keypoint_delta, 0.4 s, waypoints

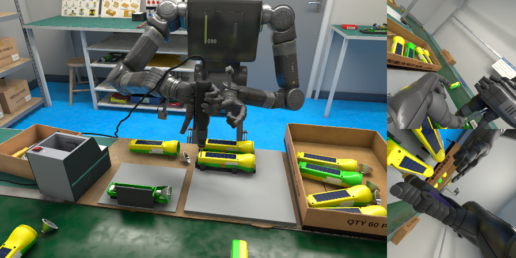R 58 340 672, 38 6 -92, 92 11 39, 14, tips 122 5 23, 20 36 83, 5 31 82, -14 36 82, -26 34 82. L 98 414 797, -61 5 -79, -79 -1 61, 55, tips 15 1 124, 15 -94 125, 6 -44 74, -10 -40 66, -22 -39 59. Camera 1322, 0 50 87, 100 -1 0

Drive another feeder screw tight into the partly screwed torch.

R500498500504503501496502498t501500502i500498493m500498495r499502495l499497495 L501500498502502499494500504t500500500m500501500r500500499l500500500
